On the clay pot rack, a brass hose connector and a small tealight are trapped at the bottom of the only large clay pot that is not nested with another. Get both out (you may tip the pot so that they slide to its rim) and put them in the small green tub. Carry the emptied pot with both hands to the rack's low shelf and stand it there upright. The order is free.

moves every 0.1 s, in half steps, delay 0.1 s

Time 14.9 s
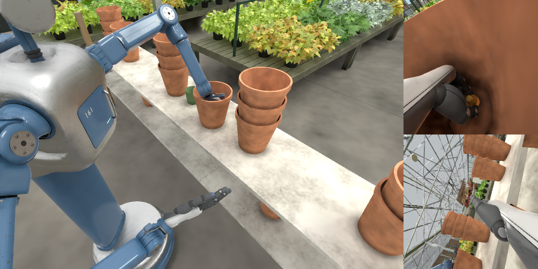C543 R488677375515465592599510488040t579647605i538700643m506718645r475706638l445671625e371666254 L521725536508597475465480408014t522459676i522409678m509438590r486441581l469441573e446576567

hold
hold
L496466498
L496432498
L496402498
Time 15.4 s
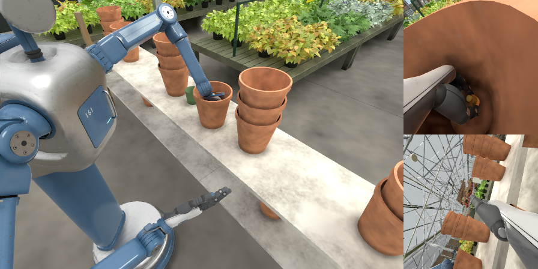C543 R488677375515465592599510488040t579647605i538700643m506718645r475706638l445671625e371666254 L521721536508597476466480408015t522459676i522409678m509436590r486440580l469440572e445575568

L494390499
L492382497502502500500e425490538
L488382497502504500500e405528551
L484386498502504500500e406550549
L484388502502506500500e415544538
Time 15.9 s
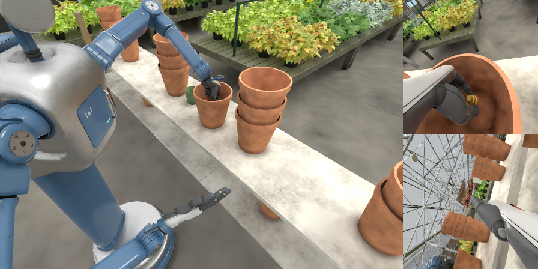C543 R488677374515465592599510488040t579647605i538700643m506718645r475706638l445671625e371666254 L519690536509597477464482409015t522459676i522409678m509436589r486440580l469440572e419575581

L484388500502506500500e430540528
L484384500502506498500e437544523
L479384506504506498500e446554518
L472390513506508501500e452568515
L462408536511514505500
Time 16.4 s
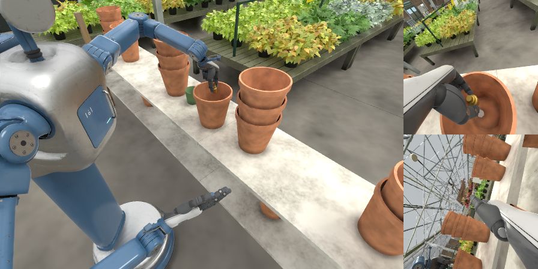C543 R488677375515465592599510488040t579647605i538700643m506718645r475706638l445671625e371666254 L515664538509597479460485410015t522459676i522409678m509436589r486440580l469440572e404587586

L451428559519520508500
L445466576523524511500
L442498584527524511500e439604491
L443524588527526511500e429594486
L442534586525526511500e424582481
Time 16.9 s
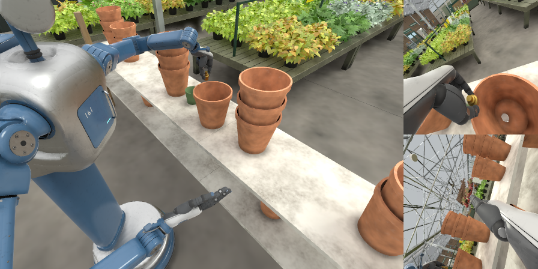C543 R488676375515465592599510488040t579647605i538700643m506718645r475706638l445671625e371666254 L501655559500600498442498419015t522459676i522409678m509436589r486440580l469440572e385622585

L442548582521528510500e414578476
L443558578517530508500e407572471
L445570572513532508500e403566467
L449576571511534505500e410564459
R498498498 L455578571513534506500e414558458
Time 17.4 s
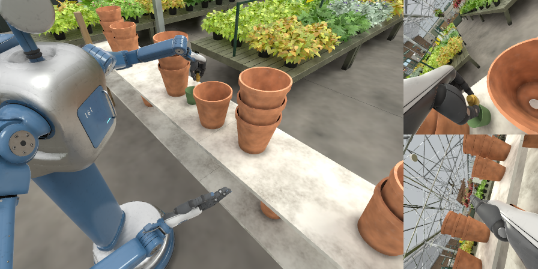C543 R488676375515465592599510488040t579647605i538700643m506718645r475706638l445671625e371666254 L489668577493599511424502435015t522459676i522409678m509436589r486440580l469440572e366638579

L459580572516534504500e418540462
L461576572518532502500e423520469
L464574570516532502500e429510474
L469560559514526500500e446504480
L477544544512520499500e461502485
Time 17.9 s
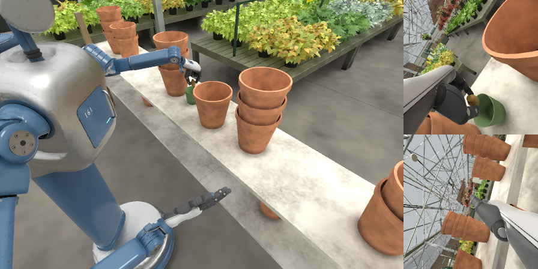C543 R488677375515465592599510488040t579647605i538700643m506718645r475706638l445671625e371666254 L480688597493597525408504461015t522459676i522409678m509436589r486440580l469440572e347646571

L485522522
hold
hold
hold
L498510500
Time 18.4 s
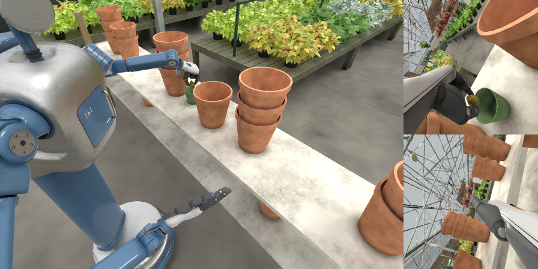C543 R488677374515465592599510488040t579647605i538700643m506718645r475706638l445671625e371666254 L478693601495596529406506467015t522459676i522409678m509436589r486440580l469440572e341646569

L498524500
L496534500
L496532500
L496530500
L498522500500502498500
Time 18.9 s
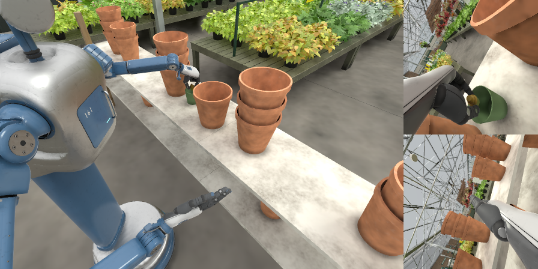C543 R488677375515465592599510488040t579647605i538700643m506718645r475706638l445671625e371666254 L478700602495596529406506466015t522459676i522409678m509436589r486440580l469440572e341648568

L498516498
L498510498t501490498i501511497
L498504498t500497499i500504499
Lt500501500i500499500
hold
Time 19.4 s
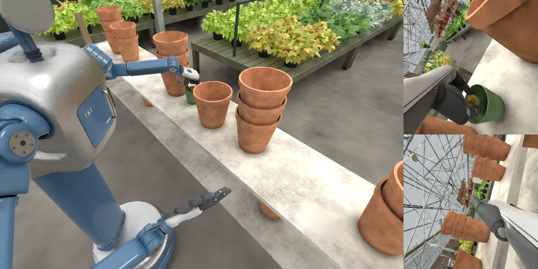C543 R488677375515465592599510488040t579647605i538700643m506718645r475706638l445671625e371666254 L478704602496596529406506467017t522461676i522408678m509436590r486440580l469440572e341650567

Li500499500
Lt500501500i500499500
Lt500504500i500495500m500502504r500500504l501502504
Lt500505500i500494500m500501505r500502505l500502504
Lm500502510r500504506l501503508
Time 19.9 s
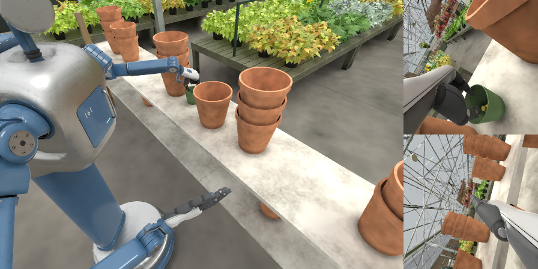C543 R488677375515465592599510488040t579647605i538700643m506718645r475706638l445671625e371666254 L478704602496596529406506467021t522463676i522405678m509437592r486440582l469442574e341650567

Lm499500509r500502507l500501505
L498494500m499500508r500501506l500500504
L496476498m500500503r500499505l501500502
L496458496502500496500m500500503r500500503l501500502e495488505
L495450493507502489500i499501500m500500503r500500503l501500502e481496494
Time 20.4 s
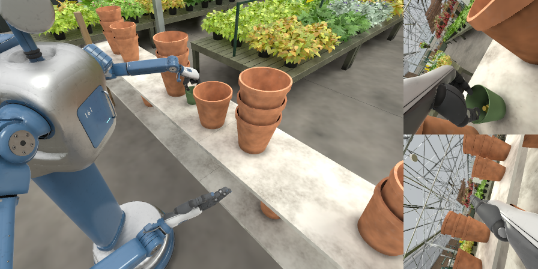C543 R488677375515465592599510488040t579647605i538700643m506718645r475706638l445671625e371666254 L478702602496596529406506467025t522466676i522401678m509438603r486443592l469443582e341649567

L491456491510504485500l500500502e468512478
L489466491508504485500l500501502
L493478491505504489500
L496490496503502494500l501501501
hold
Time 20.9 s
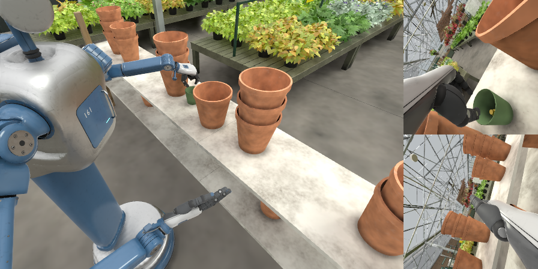C543 R488677374515464592599510488040t579647605i538700643m506718645r475706638l445671625e371666254 L478693600508593535406519471024t522466676i521401678m509438605r486443594l469444585e334651562

hold
hold
hold
Lt499505502i501493502m500500506
Lt499520504i502481503m498493531
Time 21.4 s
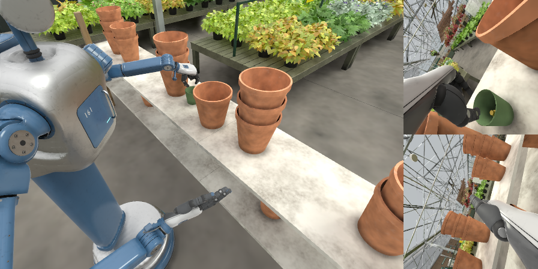C543 R488677375515465592599510488040t579647605i538700643m506718645r475706638l445671625e371666254 L478693600508593535406519471027t521467677i522399679m509439607r486443594l470445585e334652562

Lt500535502i507464501m498463560
Lt501538498i507462497m498433560
Lt501529495i507477497m502424535
Li506488497m502455509
Lm502477500
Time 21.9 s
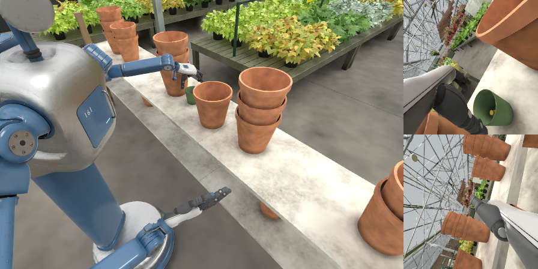C543 R488677375515465592599510488040t579647605i538700643m506718645r475706638l445671625e371666254 L478693600508593535406519471136t522514676i532355678m508359678r486443594l470445585e334652562

Li502497499
hold
hold
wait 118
L498522498
L498548500
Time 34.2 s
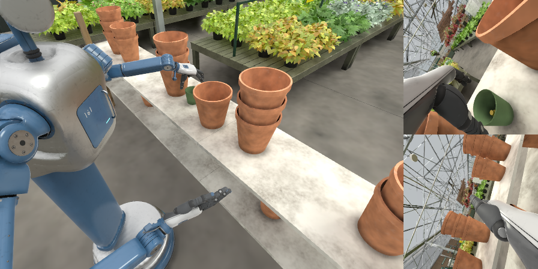C543 R488677375515465592599510488040t579647605i538700643m506718645r475706638l445671625e371666254 L478693600508593535406519471136t522516675i534351677m509351677r486443594l470445585e334652562

L496566500500500498500
L496562500
L496554498e499518488
L498542498e503514492
L498530498
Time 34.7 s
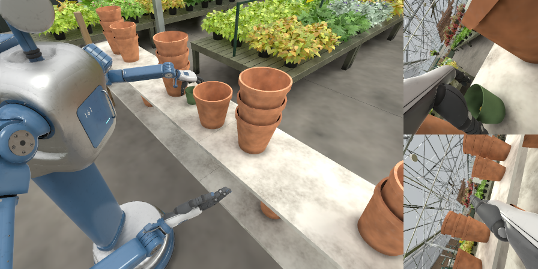C543 R488677375515465592599510488040t579647605i538700643m506718645r475706638l445671625e371666254 L478708601508593535406519471136t522516675i534352677m509351677r486443594l470445585e334657559

L498520498
L496508498
hold
hold
Lt500493501i500505501m500503500
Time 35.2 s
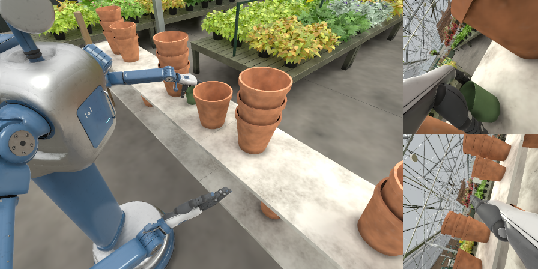C543 R488677375515465592599510488040t579647605i538700643m506718645r475706638l445671625e371666254 L478713601509593535406519471136t522516675i534352677m509351677r486443594l470445585e334659557

Lt500490501i500508501m500506500
Lt500491501i500507501m500506501
Lt499493500i500505500m500506500
Lt499494500i500505500m500506500
Lt500494500i500504500m500505500
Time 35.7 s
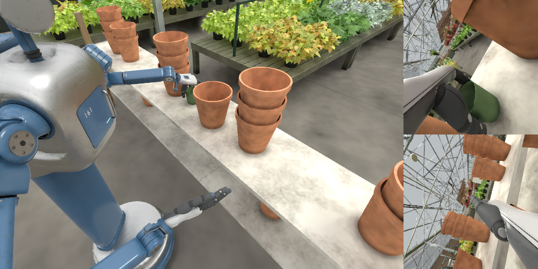C543 R488677375515465592599510488040t579647605i538700643m506718645r475706638l445671625e371666254 L478713601509593535406519471121t521503676i533362678m509359678r486443594l470445585e334659557

Lt500494500i500504500m500506500
Lt500494500i500504500m500505500
Lt500494500i500504500m500505500
Lt500494500i500504500m500505500
Lt500495500i500504500m500505500
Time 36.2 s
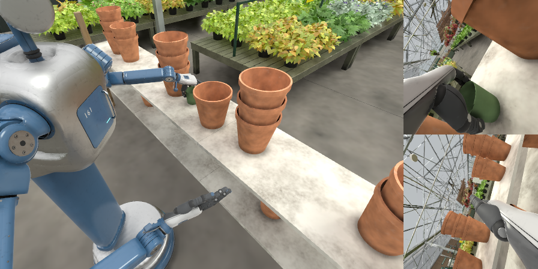C543 R488677375515465592599510488040t579647605i538700643m506718645r475706638l445671625e371666254 L478713601509593535406519471104t521494676i533369678m509367678r486443594l470445585e334659557

Lt500495500i500504500m500505500
Lt500500501i500504500m500500501
Li500504500
Li500504500
Lt500502500i500505500
Lt500498500i500501500m500501499r500500499l500500499
Lt500492500i500502500m500504499r500500496l500499497
Lt501487500i500504500m500506499l501499496
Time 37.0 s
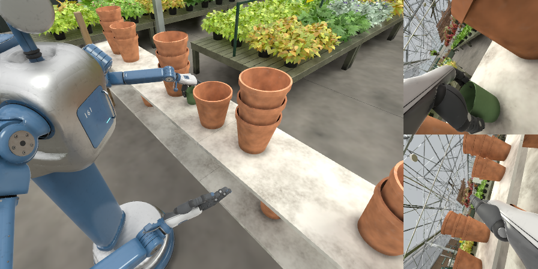C543 R488677375515465592599510488040t579647605i538700643m506718645r475706638l445671625e371666254 L478713601508593535406519471098t521493677i533376678m509370678r486443593l470445584e334659557

Lt501489500r500500496l501499496
Lt500488500i500507500m500507500r500500496l501499496
Li500507500r500500496
Lt500488500i500507500m500507500r500499496l500499497
L498492498r500499496l500499497
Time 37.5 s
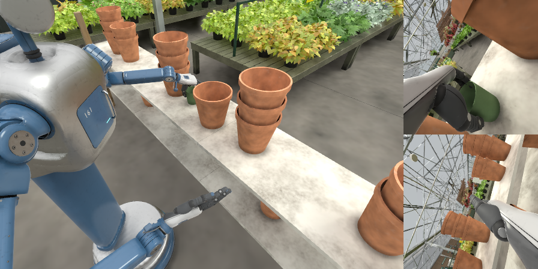C543 R488677375515465592599510488040t579647605i538700643m506718645r475706638l445671625e371666254 L478713601508593535406519471092t521490677i534379678m509373678r486443586l470443577e334659557

L498468498
L493442491500502500500t500488499i499506500m500506499r500499496l500499497
L476436461500510500500
L456452426500516500500
L443476405500520500500t500489500i500506500m500506500r499498498l500499498e435504454
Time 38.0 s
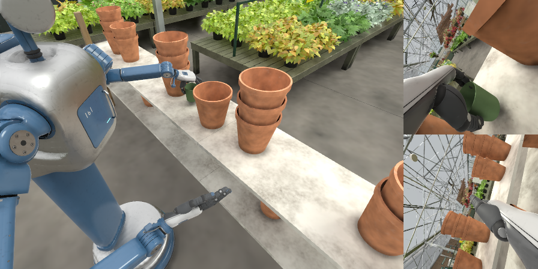C543 R488677375515465592599510488040t579647605i538700643m506718645r475706638l445671625e371666254 L475704596510593535405520475089t522488677i533380678m509374677r486442581l469441574e331655558

L439490400500522502500t500487500i500508500m500508500e436530430
L441502399500524502500e438530426
L448506397498526502500r500498499e440520431
L456508394498526500500e447516433
L464504391498528500500e457522435
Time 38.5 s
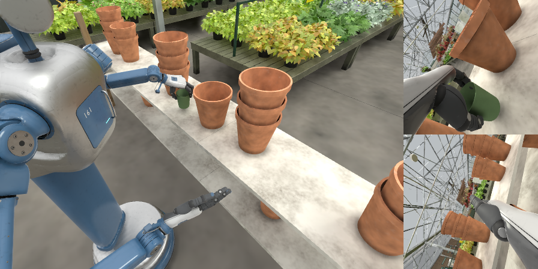C543 R488677374515464592599510488040t579647605i538700643m506718645r475706638l445671625e371666254 L461702570517593533402520496086t522487677i534383678m509376678r486439579l469440572e314659542

L475506388498532502500e469512454
L485506386498534502500e482514462
L499504387496536502500e491502487
L507506386496536502500t500487499i499506499m500507499e502488514
L517504389496538502500e515480542
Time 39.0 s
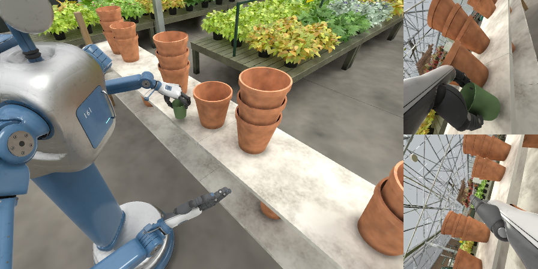C543 R488677374515464592599510488040t579647605i538700643m506718645r475706638l445671625e372666254 L458704542525593528405519523084t522486677i534384678m509377678r486439579l469440572e306664529

L523504390496538500500e528482554
L531502393496538500500e545488564
L535504393496538500500e561494565
L541502394496536500500e575506563
L542500396498534500500e586518554
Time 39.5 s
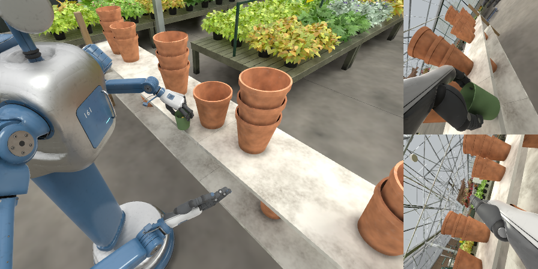C543 R488677374515464592599510488040t579647605i538700643m506718645r475706638l445671625e371666254 L467706511532593517419518555081t522484677i533384677m509378677r486439579l469440572e318662544

L548498397498530500500
L552496397496526500500
L556496400496522500500
L558494402496518500500
L561494406496512500500e615564483
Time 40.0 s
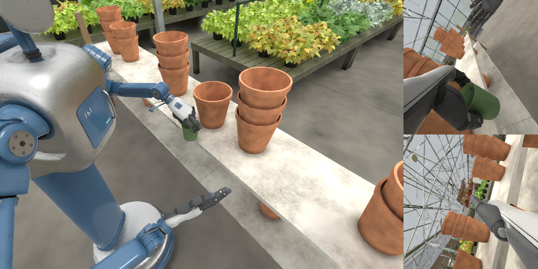C543 R488677374515464592599510488040t579647605i538700643m506718645r475706638l445671625e371666254 L479706488535593511431518570081t522484677i533385677m509378677r486439579l469440572e339670551

L565492411496508500500t500487499i500507500m500508500e614564471
L567490411e618554471
L570488414
L574488416496498498500
L578488416496494498500
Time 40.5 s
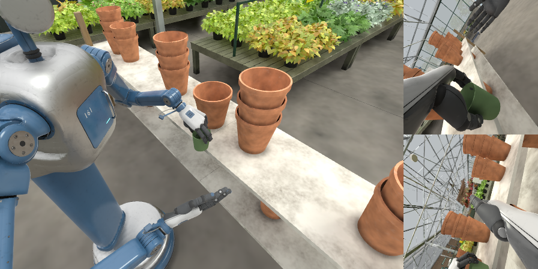C543 R488677374515464592599510488040t579647605i538700643m506718645r475706638l445671625e371666254 L497704465534594509434517573080t522484677i534386678m509379678r486439579l469440572e369685544

L580486417498492498500
L582486419498492498500
L584488421498492498500e598540401
L585488423498490496500
L587488424498490496500
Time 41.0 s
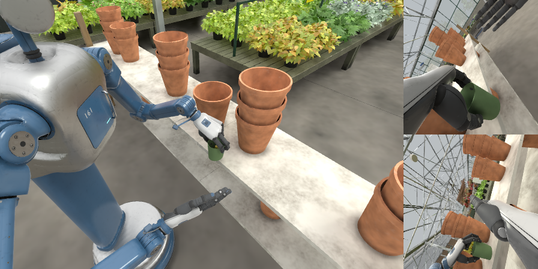C543 R488677374515464592599510488040t579647605i538700643m506718645r475706638l445671625e371666254 L520702444533594511427518566079t522483677i534386678m509380678r486439579l469440572e401700516

L589490426498490496500
L589492428498492498500
L591492430498492498500
L592492432498492496500
L594494434500490496500e583480431
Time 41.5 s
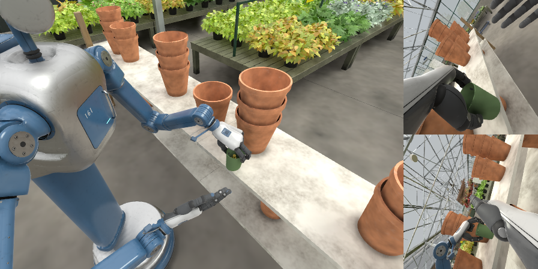C543 R488677374515464592599510488040t579647605i538700643m506718645r475706638l445671625e371666254 L541702427532594513422518561078t522483677i534386678m509380678r486439579l469440572e419700498

L594496436500490496500e590466454
L596494441498492496500e594458467
L597496441498492496500e601444484
L597500443498492496500e600436488
L593504446498492496500e594432489
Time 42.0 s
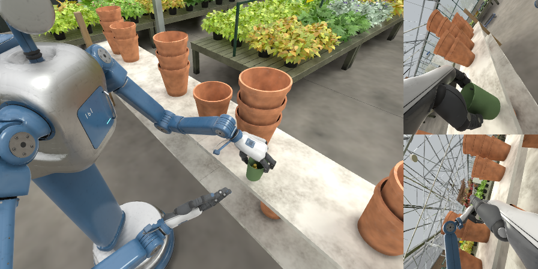C543 R488677374515464592599510488040t579647605i538700643m506718645r475706638l445671625e371666254 L566702411530594517417517554078t522483677i534387678m509380678r486439579l469440572e443691486

L582512451496494496500t499488499m500506499e579440481
L565518463496496496500e553458478
L541528477496498496500e525480477
L519532490e504498484
L504530498498500496500e495504491
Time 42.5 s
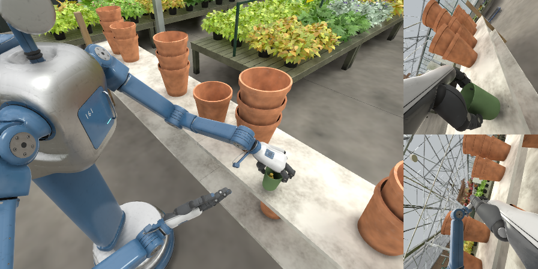C543 R488677374515464592599510488040t579647605i538700643m506718645r475706638l445671625e371666254 L583708402530594518415517550078t521483677i534387678m509380678r486439579l469440572e460678481

L498524502
L498516502
L500508502
hold
L498498502
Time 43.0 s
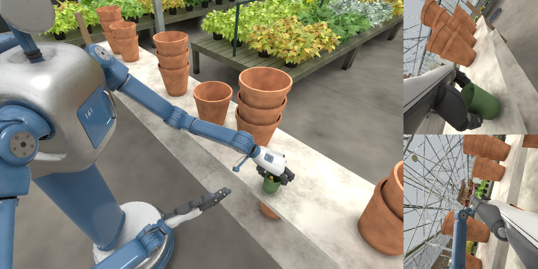C543 R488677374515464592599510488040t579647605i538700643m506718645r475706638l445671625e371666254 L584713401531593518415519550078t521483677i534387678m509380678r486439579l469440572e459680480

hold
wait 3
L497498506
hold
hold
hold
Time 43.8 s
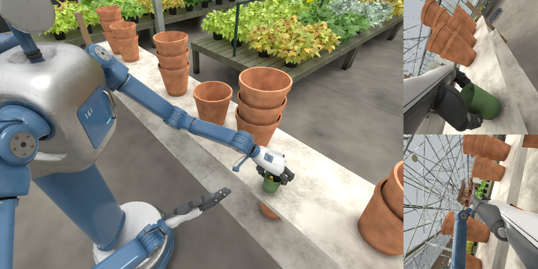C543 R488677374515464592599510488040t579647605i538700643m506718645r475706638l445671625e371666254 L584713402531593518415519550077t521483677i534387678m509380678r486439579l469440572e458680480

L498500502
L498502502t500491499i500503500m500504499
L498502502t500497500i500501500m500501500
Lt500501500i500499500m500499500
hold
Lt500501500i500499500m500499500
